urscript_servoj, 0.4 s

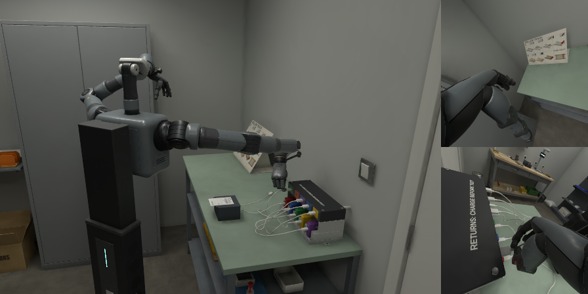R joints 51 70 -61 49 -105 109 -9, 471 -555 987, 3 -21 -98, -100 -1 -3, 0, tips 14 44 106, 24 52 110, 6 45 63, -14 43 56. L joints 77 81 -33 121 86 -97 58, 519 210 1385, 0 0 -100, -100 0 0, 96, tips 17 13 122, 29 -106 123, 6 -107 125, -18 -107 121. Torso joints 767. Base. Camera -961 -962 1668, 84 45 -30, 47 -88 1
servoj([0.8940, 1.2247, -1.0699, 0.8605, -1.8306, 1.8947, -0.1601]) # right
rq_move(255) # right
set_thumb([0.014, 0.044, 0.106]) # right
set_index([0.024, 0.052, 0.110]) # right
set_middle([0.006, 0.045, 0.063]) # right
set_ring([-0.014, 0.043, 0.056]) # right
servoj([1.3357, 1.4058, -0.5792, 2.1188, 1.4969, -1.7016, 1.0065]) # left
rq_move(0) # left
set_thumb([0.017, 0.013, 0.122]) # left
set_index([0.029, -0.106, 0.123]) # left
set_middle([0.006, -0.107, 0.125]) # left
set_ring([-0.018, -0.107, 0.121]) # left
set_torso([0.767])
set_base([0.000, 0.000, 0.0000])

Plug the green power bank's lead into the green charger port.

servoj([0.9145, 1.2038, -1.0816, 0.8064, -1.8667, 1.8662, -0.2023]) # right
set_thumb([0.019, 0.050, 0.103]) # right
set_index([0.023, 0.040, 0.102]) # right
set_middle([0.006, 0.044, 0.065]) # right
set_ring([-0.014, 0.042, 0.057]) # right
servoj([1.3481, 1.3848, -0.5941, 2.1088, 1.4837, -1.7096, 1.0106]) # left
set_base([0.000, 0.000, 0.0003])
